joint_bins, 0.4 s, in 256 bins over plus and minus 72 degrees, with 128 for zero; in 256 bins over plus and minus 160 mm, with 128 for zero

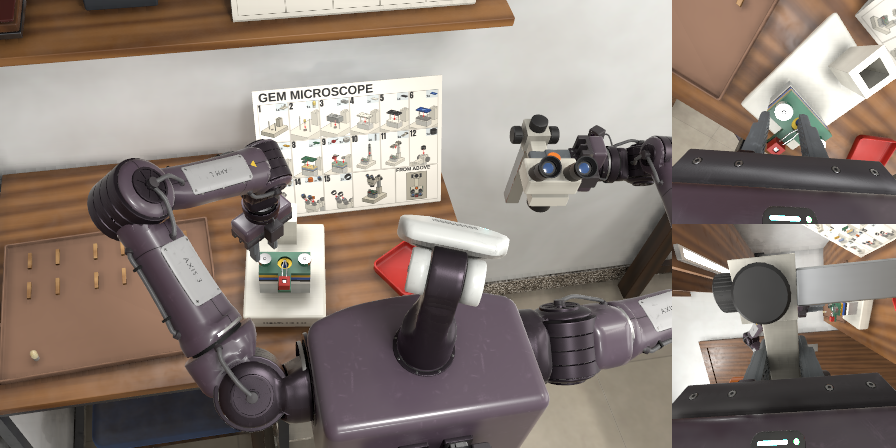R joints 40 79 -34 80 -65 79 118, 483 -347 347, 15 99 0, 0 0 -100, 30. L joints 126 28 -137 105 -55 23 -165, 487 163 170, 0 0 -100, 56 -83 1, 34. Torso joints 830. Base. Camera -357 224 1404, 58 -14 -81, -17 -98 4

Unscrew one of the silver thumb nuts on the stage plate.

127 128 129 128 128 128 128 0 121 127 127 126 131 122 131 79 128 128 128 128
